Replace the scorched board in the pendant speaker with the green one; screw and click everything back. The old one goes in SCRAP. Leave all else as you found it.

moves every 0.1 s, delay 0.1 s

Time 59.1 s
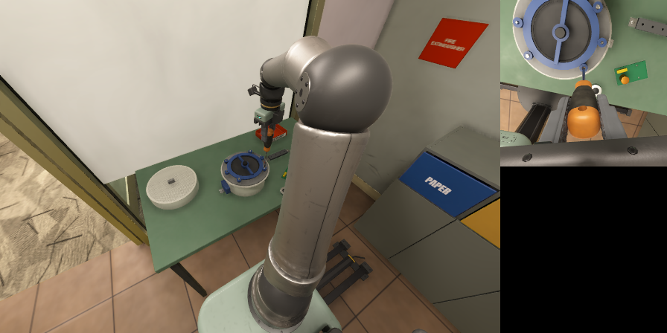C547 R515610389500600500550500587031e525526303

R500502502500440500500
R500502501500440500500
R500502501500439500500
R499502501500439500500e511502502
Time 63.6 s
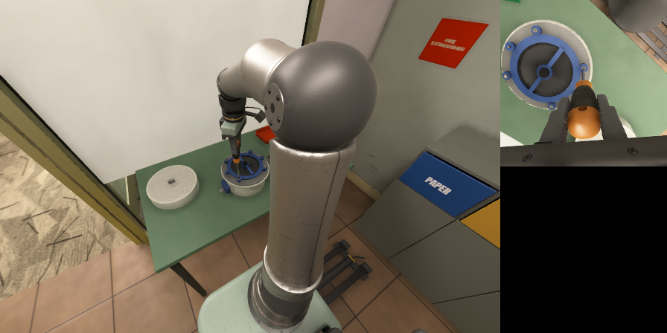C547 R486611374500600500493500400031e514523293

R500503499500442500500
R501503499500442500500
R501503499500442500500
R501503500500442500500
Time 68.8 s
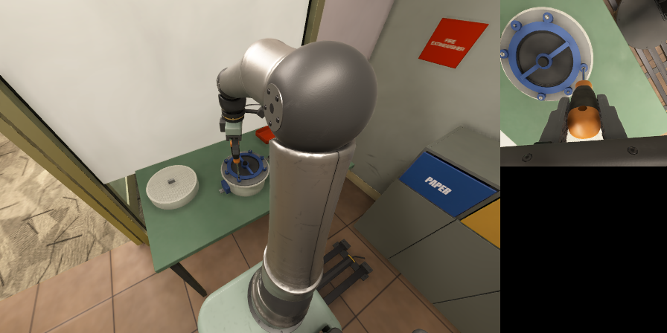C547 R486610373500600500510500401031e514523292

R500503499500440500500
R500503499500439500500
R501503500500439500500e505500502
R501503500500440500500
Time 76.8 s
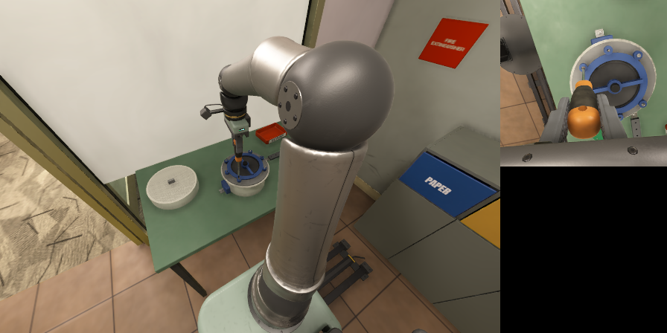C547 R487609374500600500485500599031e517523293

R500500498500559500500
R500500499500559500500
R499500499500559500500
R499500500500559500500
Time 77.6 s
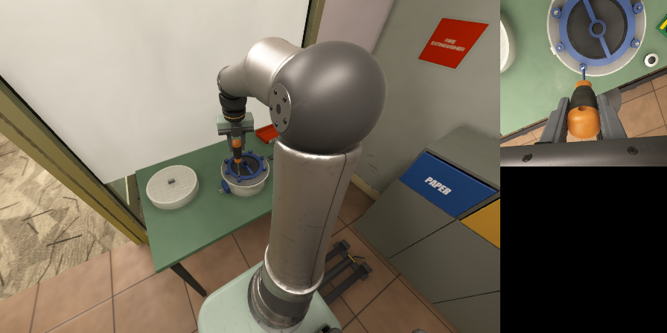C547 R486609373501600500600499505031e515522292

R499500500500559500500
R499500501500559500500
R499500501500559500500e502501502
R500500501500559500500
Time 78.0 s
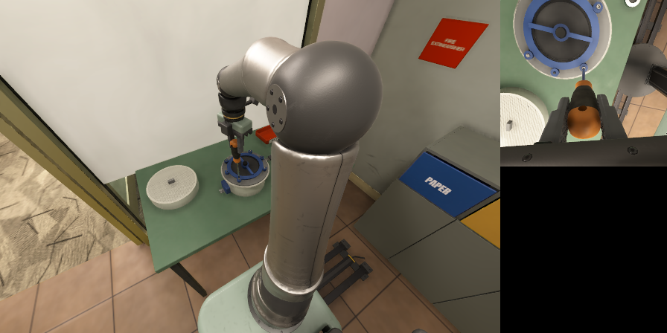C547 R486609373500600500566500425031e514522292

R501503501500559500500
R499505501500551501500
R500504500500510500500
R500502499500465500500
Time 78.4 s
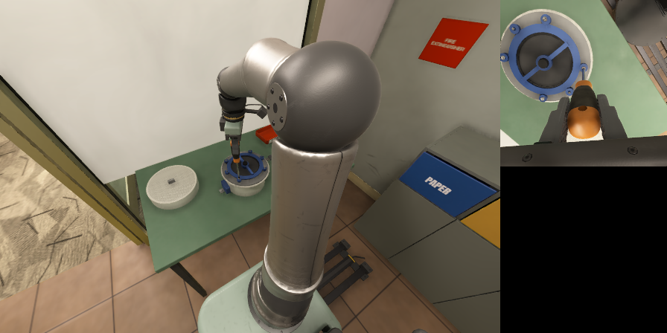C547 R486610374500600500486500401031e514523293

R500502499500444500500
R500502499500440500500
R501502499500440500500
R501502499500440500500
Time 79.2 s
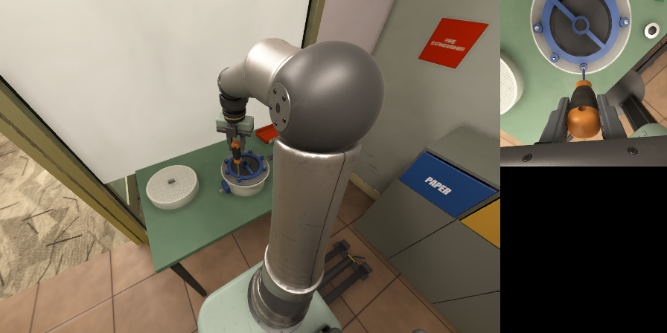C547 R486610373500600500600500499031e515522292

R501502501500440500500
R501502501500440500500
R500502501501440500500
R500502501501439500500
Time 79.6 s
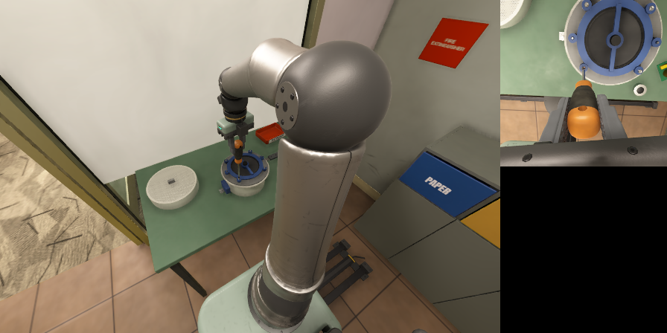C547 R487610373500600500572500569031e516523293

R500503502500439500500
R500503501500440500500
R500503501500440500500
R500503501500440500500
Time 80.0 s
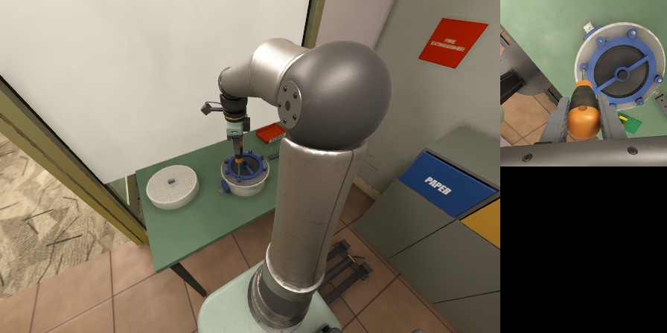C547 R487610374500600500480500598031e518523293

R499503501500440500500
R499503501500439500500e507501504
R499503501500439500500
R500503501500444501500
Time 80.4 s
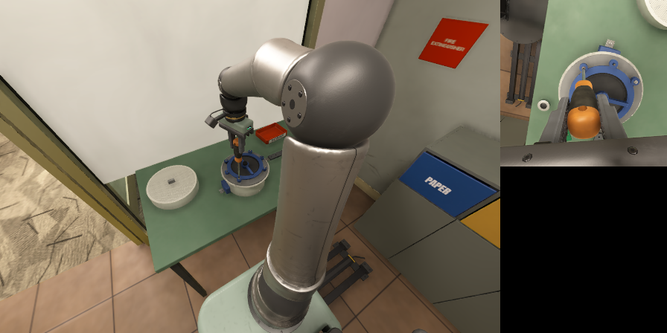C547 R487610374501600500417500555031e519523294

R500503500500464501500
hold
R499503500500497500500
hold
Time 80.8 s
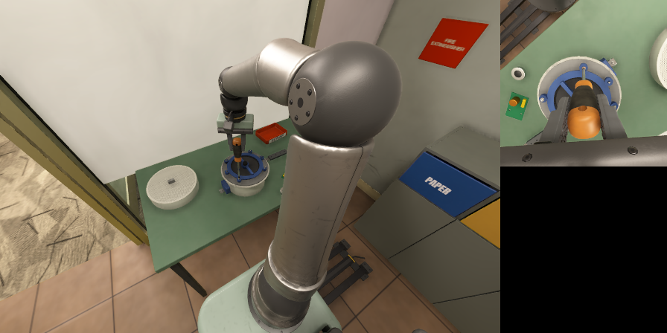C547 R487610374500600500400500505031e520523295

R500502500500503500500
R500496500500524500500
R500491499500546500500
R501493499500556500500
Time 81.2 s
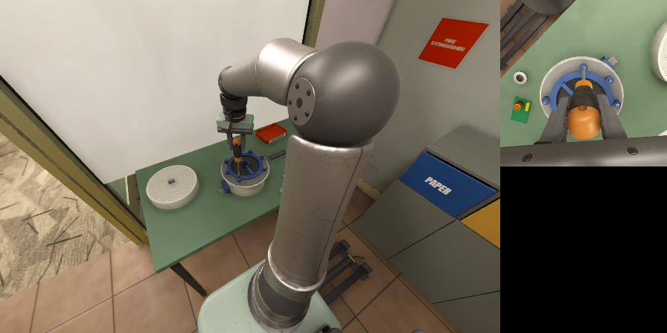C547 R487610374500600500402500521031e520523294

R501499499500559500500
R501503500500559500500
R500503499500559500500
R500502499500559500500
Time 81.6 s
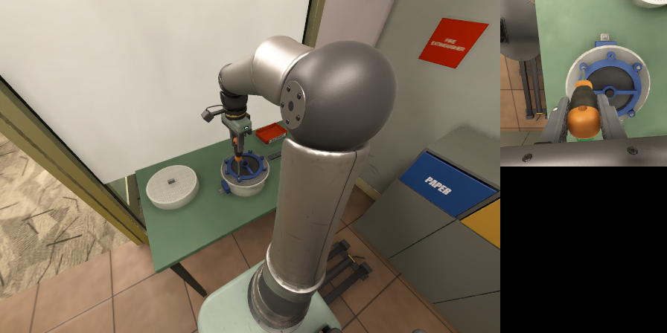C547 R487608374500600500453500588031e518523293

R500501499500559500500
R500500499500559500500
R500500499500559500500
R499500499500559500500
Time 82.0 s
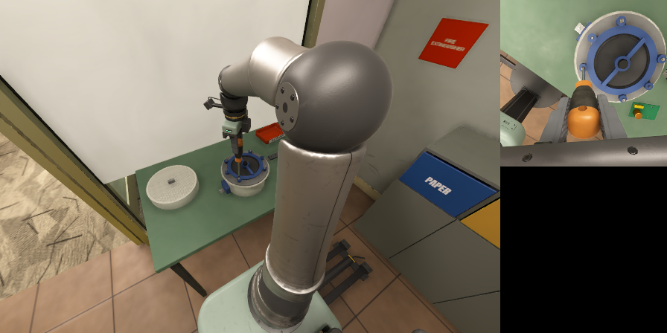C547 R487609373500600500549500587031e516522292

R499500499500559500500
R499500499500559500500
R499500500500559501500
R499500500500559501500
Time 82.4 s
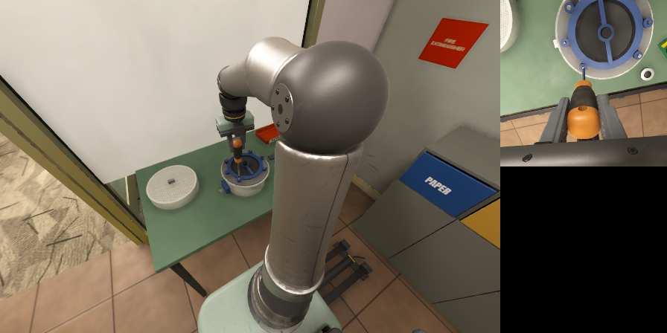C547 R487609373500600500599500516031e515522291

R499500500500559500500
R499499501500559500500
R499499501500559500500e502501502
R499500501500559500500
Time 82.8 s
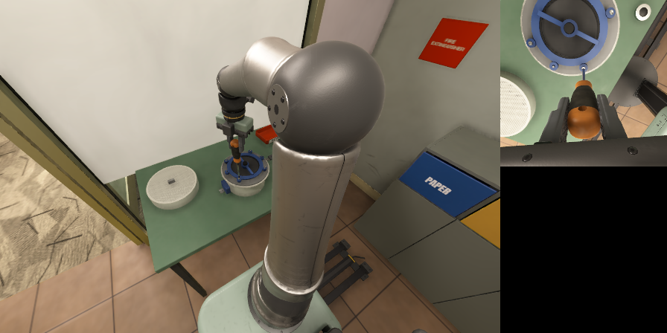C547 R486609373500600500581500441031e515522292

R500501501500559501500
R499503501500559501500
R500505501500551500500
R500504500500509500500
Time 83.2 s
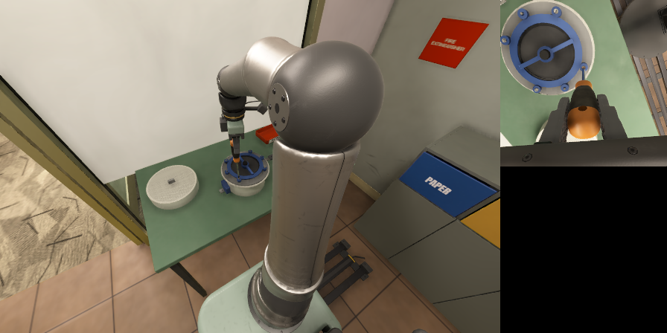C547 R486609373500600500504500400031e515523292

R500502499500465500500
R500502499500445500500
R500502499500440500500
R501502499500439500500
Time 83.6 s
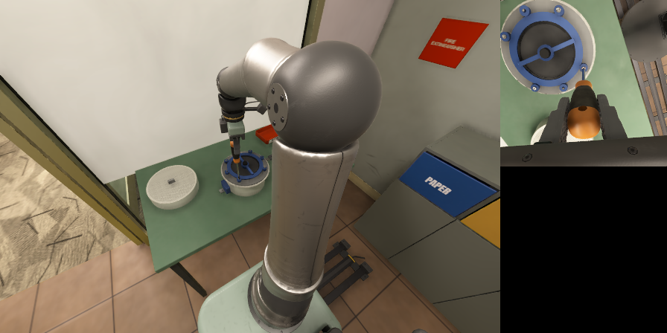C547 R486610373500600500531500405031e515523293

R501502499500440500500
R501502500500440500500
R501502500500440500500
R501502500500440500500e505500502
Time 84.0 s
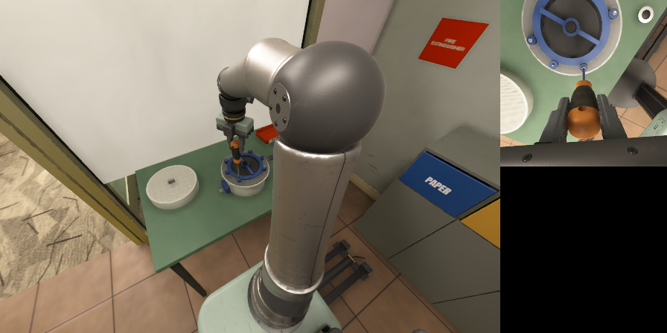C547 R486610373500600500594500465031e515523292

R501502500501439500500
R501502500500439500500
R500502501500440500500
R501502501500440500500
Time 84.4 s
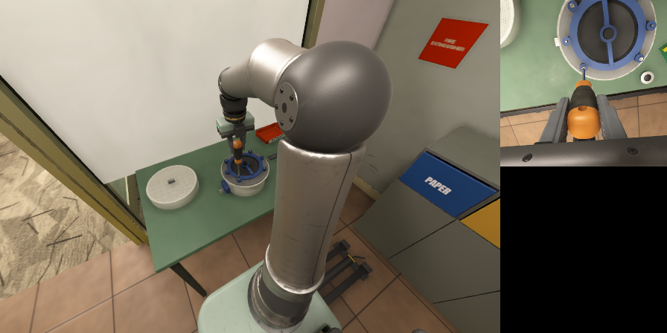C547 R487610373500600500579500561031e517523293

R501502501500439500500
R500502501500439500500
R500502502500440500500
R500502501500440500500
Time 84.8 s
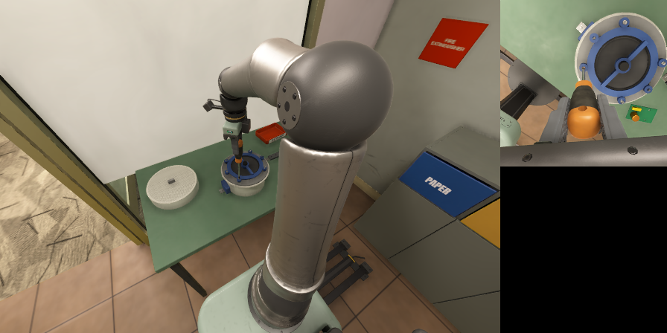C547 R487610373500600500513500599031e517523293

R499502501501440500500e506501503
R499502501500440500500
R500502501500440501500
R499503501500439500500
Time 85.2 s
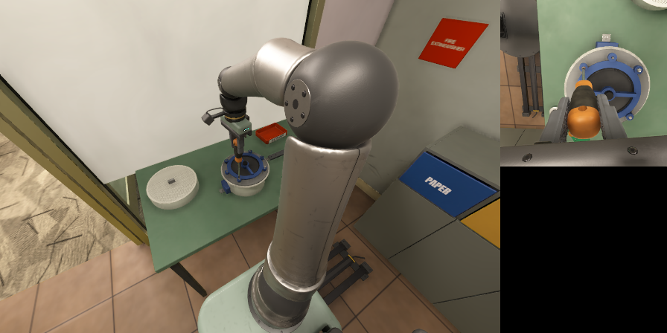C547 R487610374500600500431500573031e519523294

R499503500500443500500
R500503501500464500500
R500503500
hold
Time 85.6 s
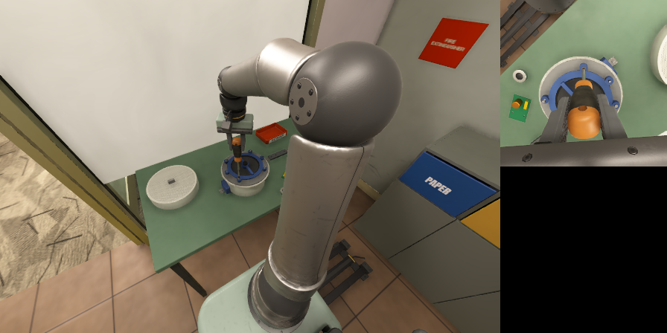C547 R486610374500600500400500505031e520523295

hold
R501496500500524501500
R501491500500549501500
R500493499500557500500
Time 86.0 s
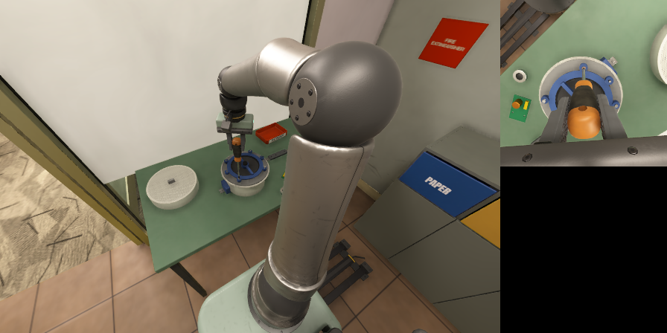C547 R487609374500600500402500520031e520523294

R501500499500558500500
R501503499500559500500
R500502499500559500500
R500501499500559500500
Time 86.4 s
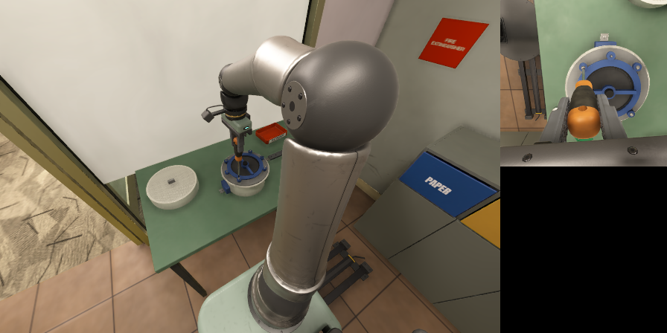C547 R487608374500600500453500588031e518523293

R500501499500559500500
R500500499500559500500
R500500499500559500500
R499500499500559500500
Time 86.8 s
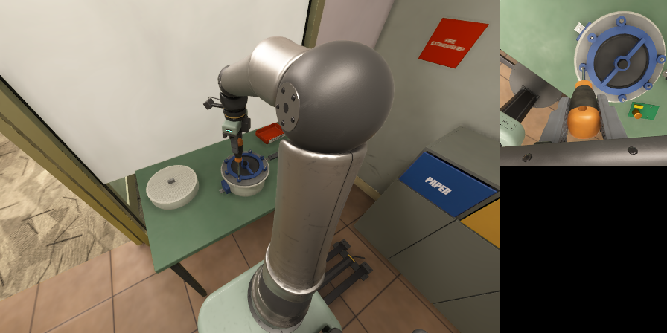C547 R487609373500600501549499587031e516522292

R499500499500559501500
R499500500500559501500
R499500500500559500500
R498500500499559500500
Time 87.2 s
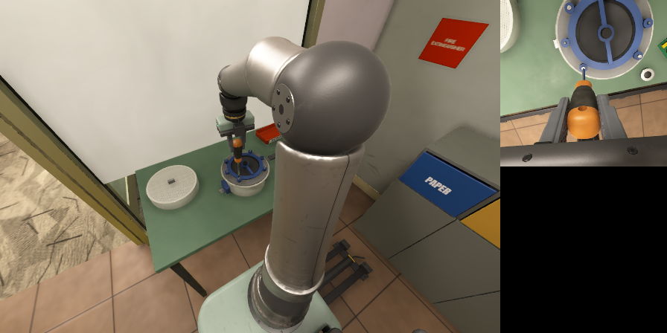C547 R486609373500600500599500516031e515522291

R499500500500559501500
R499500501500559501500e502500501
R499500501500559500500
R500500501500559500500
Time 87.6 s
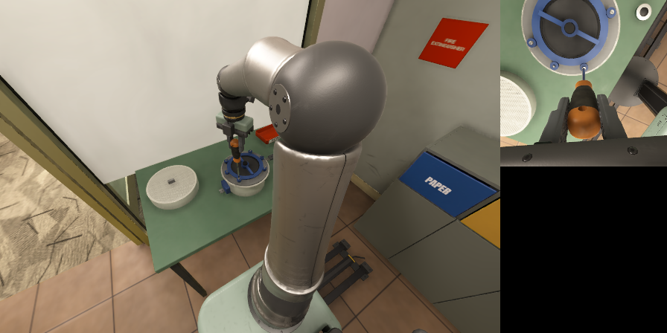C547 R486609373500600500581500441031e515522292

R499500500500559500500
R500502501500559500500
R500505502500551500500
R500504500500509500500
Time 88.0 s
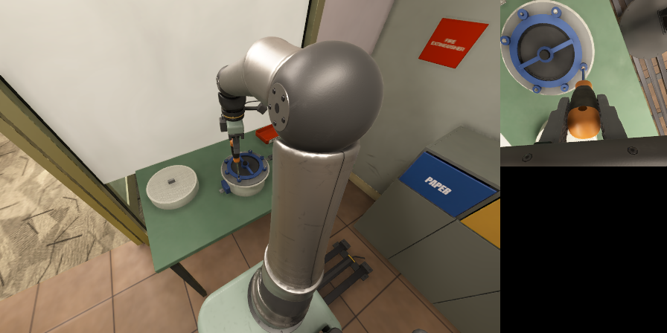C547 R486610374500600500495500400031e514523293

R500502499500464500500
R500502499500445500500
R501502499500441500500
R501502499500440500500
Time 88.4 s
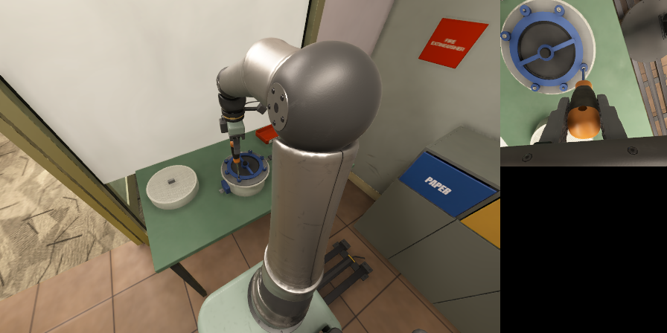C547 R486610373500600500542500409031e515523292

R501502499500439500500
R501502499500439500500e505500501
R501502500500440500500
R501502500500440500500
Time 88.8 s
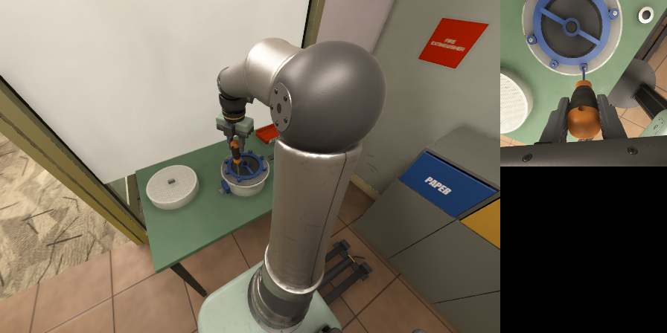C547 R486610373500600500594500466031e516523292

R501502500501439500500
R501502500501440500500
R501502501500440500500
R501502502500439500500
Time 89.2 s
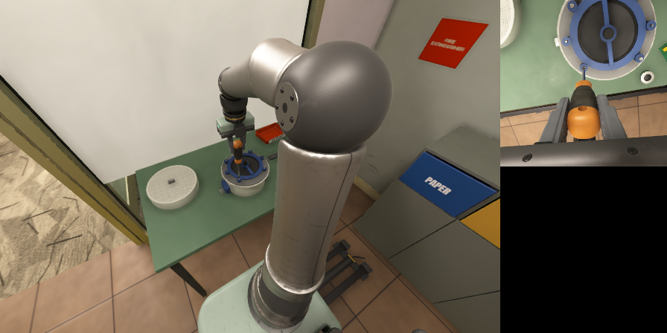C547 R487610373500600500580500561031e517523292

R501502501500439500500
R500502501501439500500
R500502501501440500500
R499502502500440500500e507501504
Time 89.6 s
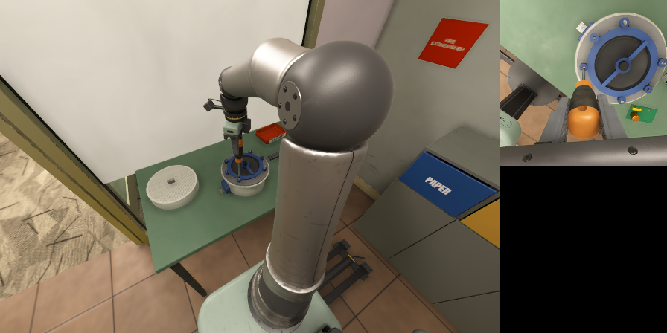C547 R487610373500600500502500600031e517523293

R499502502500440500500
R500503502500439501500
R499503501501439500500
R498503500501440500500
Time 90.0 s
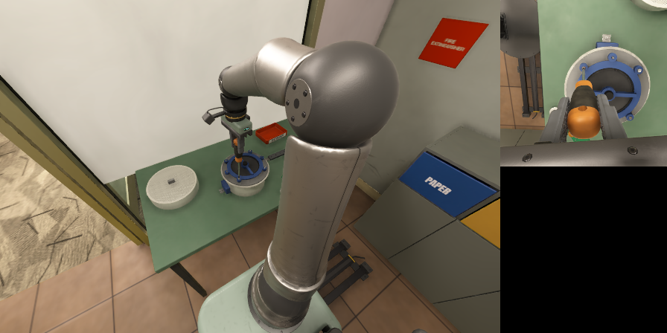C547 R487610374500600500431500572031e519523294

R499503501500444500500
R500503501500464501500
R500503500
hold
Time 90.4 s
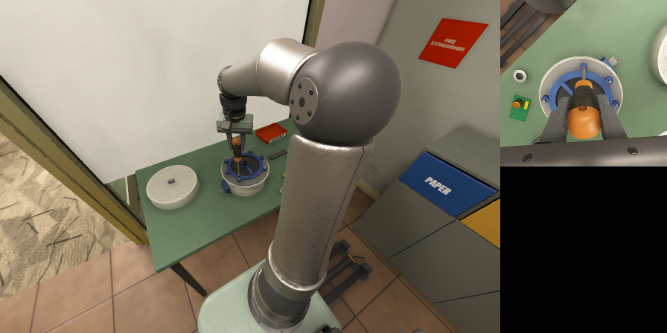C547 R487610374500600500400500507031e521523295

hold
R500496500500524500500
R500491500500548500500
R501493499500557500500
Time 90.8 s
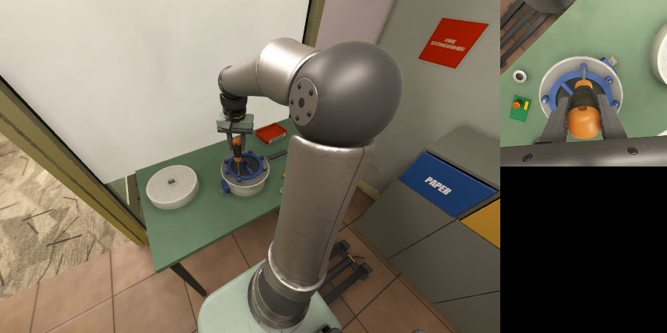C547 R487609374500600500402500520031e520523294

R501500499500559500500
R501503500500559500500
R500502499500559500500
R500501499500559500500
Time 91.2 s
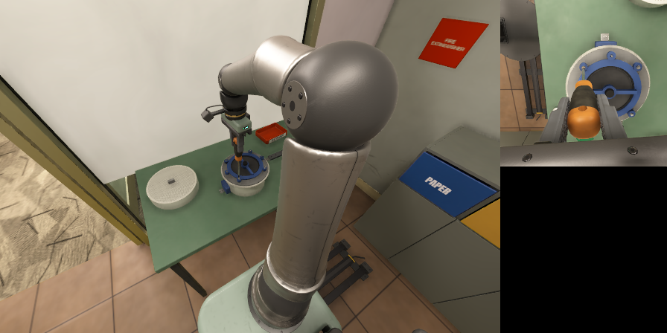C547 R487608374500600500453500588031e518523293

R500501499500559500500
R500501499500559500500e501500499
R499500498500559500500
R500500499500559500500
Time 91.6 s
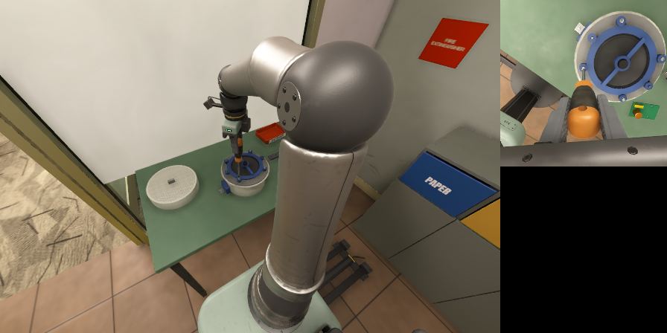C547 R487609373500600500550500587031e517523292

R499500499500558500500
R499500500500559501500
R499499500500559501500
R499499500500559500500
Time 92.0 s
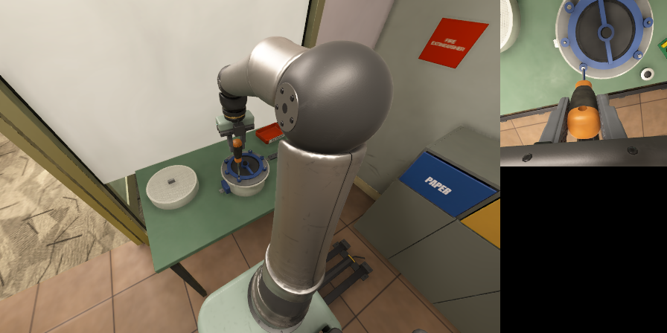C547 R487609373500600500596500527031e516522292

R498500500500559500500
R498500501500559500500
R499500501500559500500
R500500501500559500500
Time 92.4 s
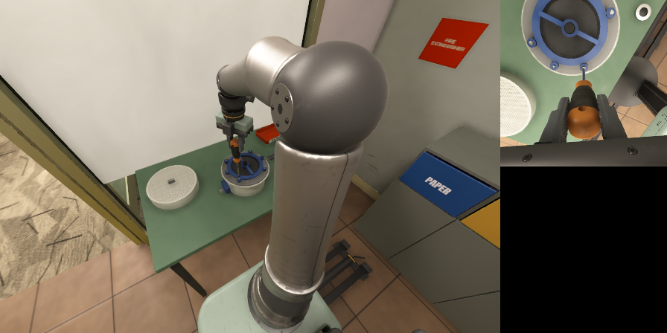C547 R486609373500600500574500432031e515523292

R500500501500559501500
R500503501500559501500
R500506501500550500500
R500504500500509499500
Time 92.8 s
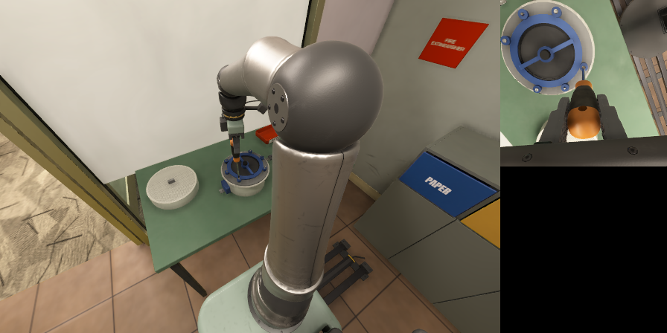C547 R486610374500600500495500400031e514523293

R500502499500465500500
R500502499500445500500e505500501
R500502499500441500500
R501502499500440500500
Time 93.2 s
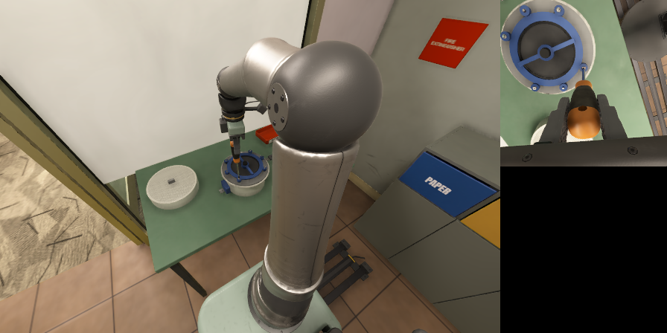C547 R486610373500600500542500409031e516523293

R501502499500439500500
R501502500500439500500
R501502500500440500500
R501502500501440500500
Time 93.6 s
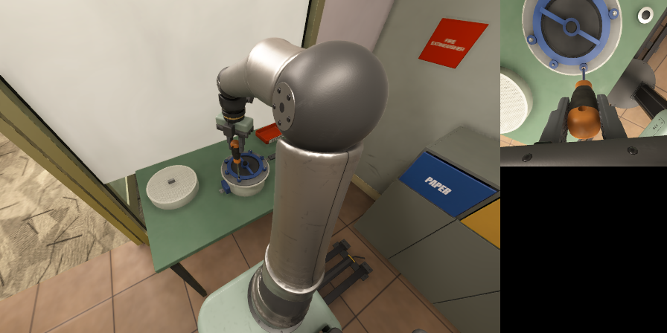C547 R486610373500600500594500466031e516523293

R501502500501439500500
R501502501500440500500
R501502501500440500500
R501502501501439500500e505501502
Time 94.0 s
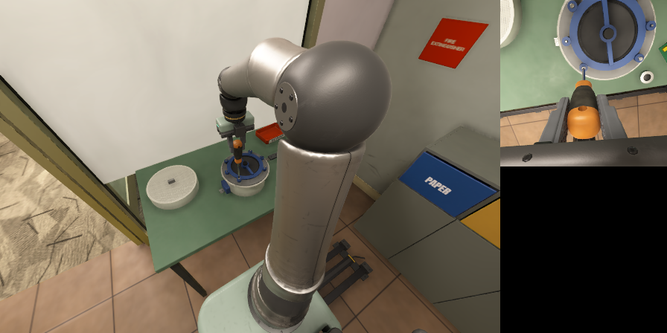C547 R487610373500600500580500561031e516523292

R501502501501439500500
R501502501500440500500
R500502501500440500500
R499502501500440500500
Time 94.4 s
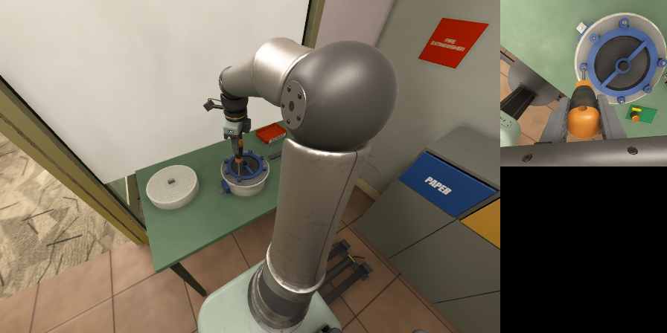C547 R487610373500600500513500599031e518523293

R499502502500440500500
R499502501500439500500
R500502501500439500500e507501504
R499502501500440500500
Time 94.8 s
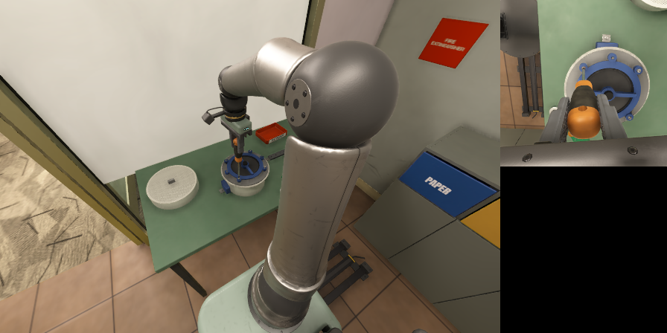C547 R487610374500600500431500572031e519523294

R499502501500444500500
R499502500500465500500
R500502500500487501500
hold
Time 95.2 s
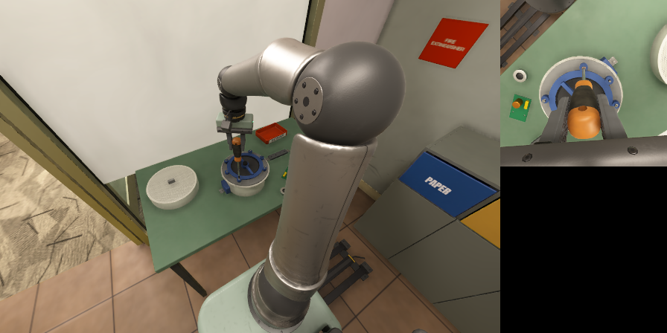C547 R487610374500600500400500506031e522523296

hold
R499495500
R499488500500503500500
R497487505500523500500
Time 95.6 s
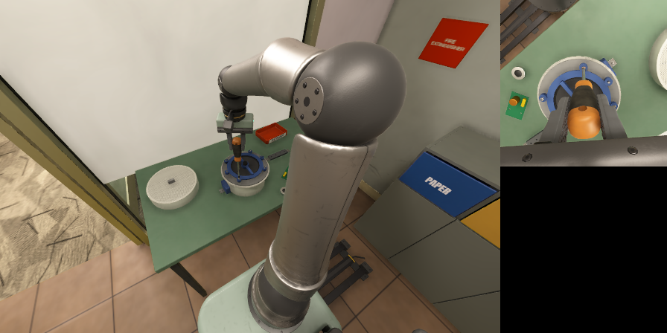C547 R487609374500600500400500505031e522523295

R494492512500544500500
R489496521500554500500
R485497527500556500500
R481498533500556500500
